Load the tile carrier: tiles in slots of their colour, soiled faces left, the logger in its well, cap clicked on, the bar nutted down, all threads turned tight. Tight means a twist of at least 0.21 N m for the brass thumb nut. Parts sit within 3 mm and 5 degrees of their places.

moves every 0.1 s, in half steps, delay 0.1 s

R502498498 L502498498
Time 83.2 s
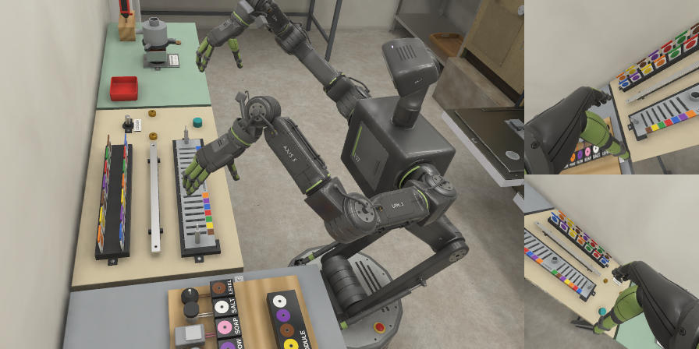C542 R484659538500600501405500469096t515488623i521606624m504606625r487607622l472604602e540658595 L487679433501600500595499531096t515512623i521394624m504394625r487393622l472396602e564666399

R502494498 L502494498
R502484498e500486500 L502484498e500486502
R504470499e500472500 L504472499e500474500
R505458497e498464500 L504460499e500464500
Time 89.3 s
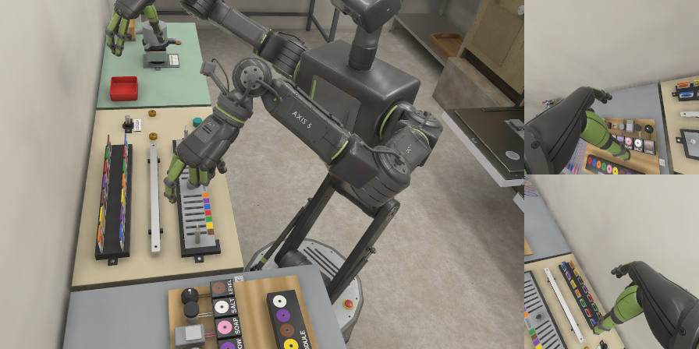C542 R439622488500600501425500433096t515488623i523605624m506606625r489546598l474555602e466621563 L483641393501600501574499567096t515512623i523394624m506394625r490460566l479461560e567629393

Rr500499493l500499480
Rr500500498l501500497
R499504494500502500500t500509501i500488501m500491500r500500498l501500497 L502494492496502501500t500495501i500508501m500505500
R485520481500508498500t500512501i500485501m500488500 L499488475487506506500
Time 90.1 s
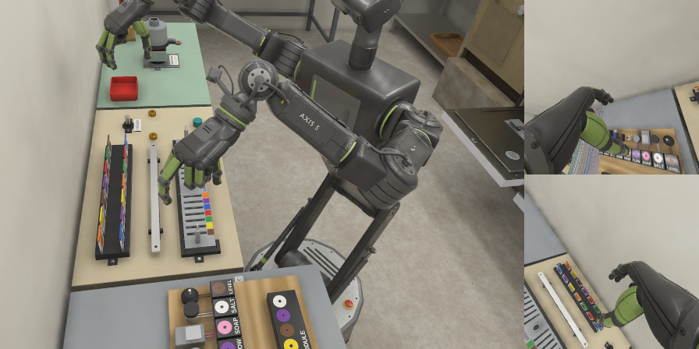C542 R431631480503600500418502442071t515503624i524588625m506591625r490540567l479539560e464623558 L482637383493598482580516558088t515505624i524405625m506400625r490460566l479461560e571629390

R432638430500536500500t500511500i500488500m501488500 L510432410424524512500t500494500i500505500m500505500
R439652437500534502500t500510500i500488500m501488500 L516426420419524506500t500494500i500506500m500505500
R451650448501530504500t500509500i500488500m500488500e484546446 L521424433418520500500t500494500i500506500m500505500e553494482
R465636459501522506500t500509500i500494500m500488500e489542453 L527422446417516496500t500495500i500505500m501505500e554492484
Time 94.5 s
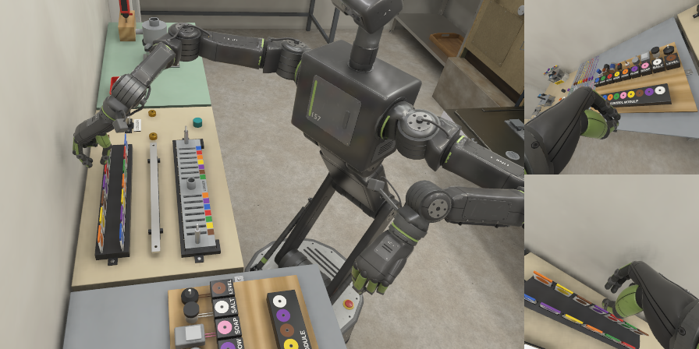C542 R410690457500600500402500480017t515530624i524563625m506563625r490540566l479539560e458642537 L570687373500600500575500567000t515458623i524450626m506450625r490459560l478460554e664645399

hold
R501496504 L501496504
R501494504
R501496504 L501496504
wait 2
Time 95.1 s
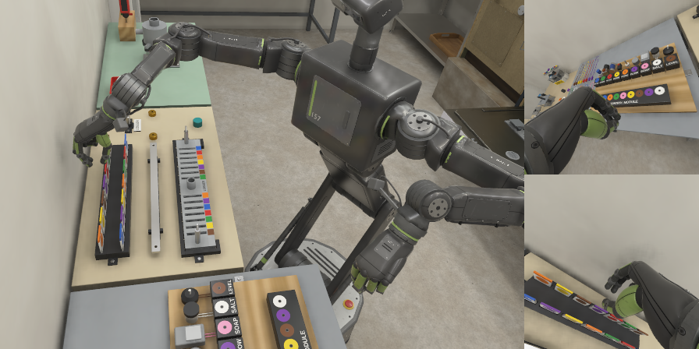C542 R411690457500600500402500480017t515530624i524563625m506563625r490540566l479539560e458641537 L570686373500600500575500567000t515458623i524450625m506450625r490458560l478460555e664645399

R500506502 Lt500497500
R498546500
R498588498502500500500
R498604498502498500500 Lm500502499
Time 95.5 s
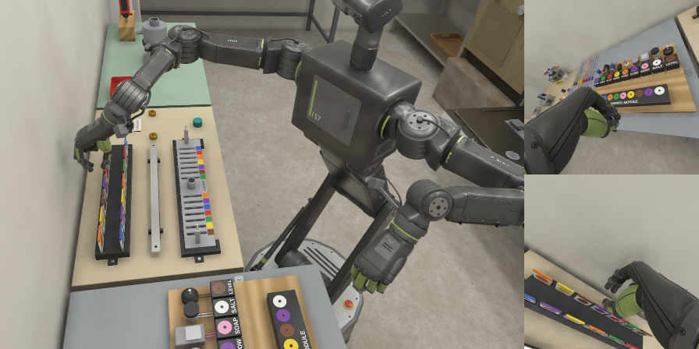C542 R410697457500600500402500480017t515530624i524563625m506563625r490540566l479539560e457643537 L570686373499600500575500567000t515458624i524450625m506450625r490458560l478460555e664645399

R498592500
R500556502
R502520502
hold
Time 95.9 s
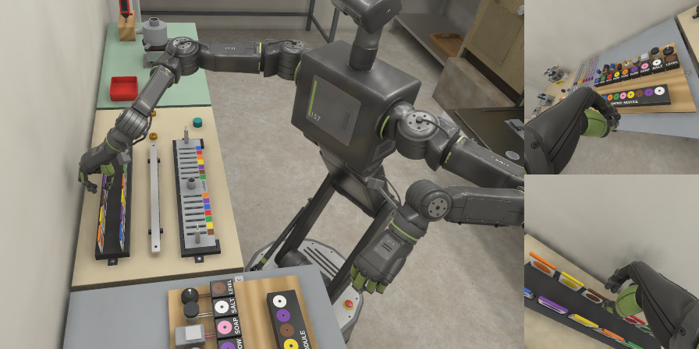C542 R410713456500600501402500479017t515530624i524563625m506563625r490540566l479539560e457651535 L570687373500600500575500567000t515458624i524450625m506450625r490458560l478460555e664645399

hold
hold
hold
R504504503
R505510503
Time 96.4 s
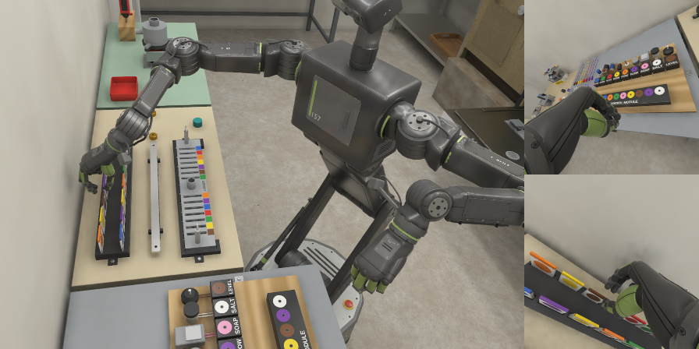C542 R410714456500600501402500479017t515530624i524563625m506563625r490540566l479539560e457652535 L570686373500600500575500567000t515458624i524450625m506450625r490458560l478460555e664645399

R503520505
R501526504
R500520502
R500508500
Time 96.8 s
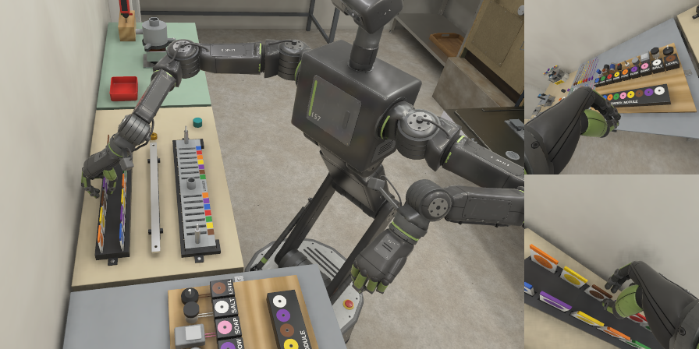C542 R410719457500600501402500479017t515530624i524563625m506563625r490540566l479539560e457654535 L570686373500600500575500567000t515458624i524450625m506450625r490458560l478460555e664645399

R502502500
hold
hold
hold
R502498502t500505500i500496500m500495500
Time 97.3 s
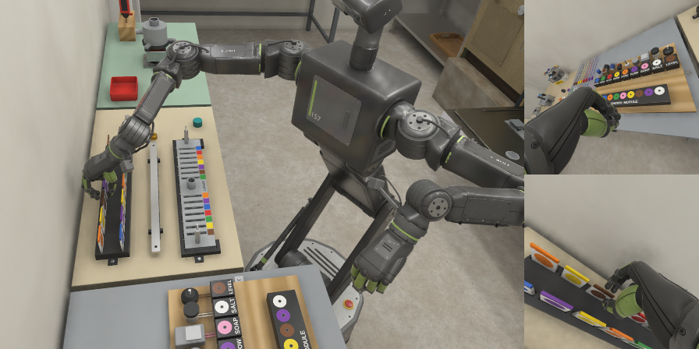C542 R410719456500600501402500479017t515530624i524563625m506563625r490540566l479539560e457654534 L570686373500600500575500567000t515458624i524450625m506450625r490458560l478460555e664645399

R502500502
Rt500505500i500496500m500495500
R502500502t500505500i500495500m500495500
R502502502t500505500m500495500
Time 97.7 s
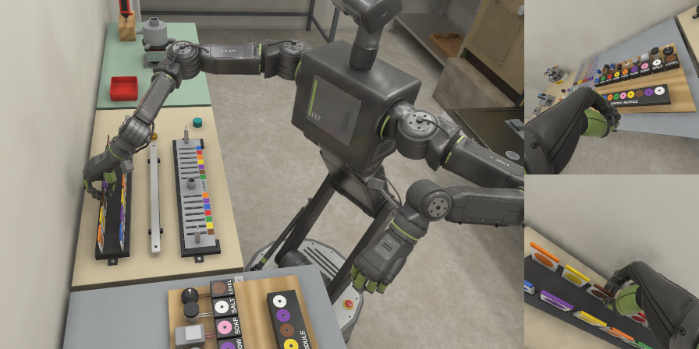C542 R410720456500600501402500479007t515536624i524558625m506558625r490540566l479539560e458654534 L570686373500600500575500567000t515458624i524450625m506450625r490458560l478460555e664645399

Rt500505500i500495500m500495500
R502500502t499500500i500495500m500499500
Rt500503499i499499500m500499499
R500498502t501508497i499499499m499497498l500500499
